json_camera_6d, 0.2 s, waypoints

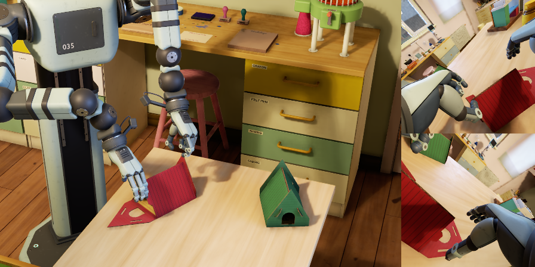R -171 140 1641, 3 84 55, 62 41 -67, 80, tips 13 -10 103, 18 83 105, 3 82 105, -11 83 102. L -63 56 1716, -23 92 31, -69 -38 62, 22, tips 13 -16 91, 14 -63 92, 5 -37 62, -8 -34 55. Base. Camera 1046, 1 -86 -51
{"right": {"position": [-0.171, 0.140, 1.641], "rotation": [0.786, -0.361, 0.503, 0.618, 0.411, -0.670], "gripper": 0.080, "thumb": [0.013, -0.010, 0.103], "index": [0.018, 0.083, 0.105], "middle": [0.003, 0.082, 0.105], "ring": [-0.011, 0.083, 0.102]}, "left": {"position": [-0.063, 0.056, 1.716], "rotation": [-0.690, 0.068, -0.721, -0.685, -0.384, 0.619], "gripper": 0.022, "thumb": [0.013, -0.016, 0.091], "index": [0.014, -0.063, 0.092], "middle": [0.005, -0.037, 0.062], "ring": [-0.008, -0.034, 0.055]}, "base": [0.000, 0.000, 0.000]}

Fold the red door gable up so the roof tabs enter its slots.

{"right": {"position": [-0.203, 0.171, 1.625], "rotation": [0.759, -0.355, 0.546, 0.651, 0.395, -0.648], "gripper": 0.080, "thumb": [0.013, -0.009, 0.103], "index": [0.018, 0.083, 0.106], "middle": [0.003, 0.083, 0.105], "ring": [-0.011, 0.083, 0.102]}, "left": {"position": [-0.082, 0.071, 1.704], "rotation": [-0.709, 0.160, -0.687, -0.686, -0.384, 0.619], "gripper": 0.022, "thumb": [0.014, -0.016, 0.090], "index": [0.013, -0.063, 0.091], "middle": [0.005, -0.037, 0.062], "ring": [-0.008, -0.034, 0.055]}, "base": [0.000, 0.000, 0.000]}
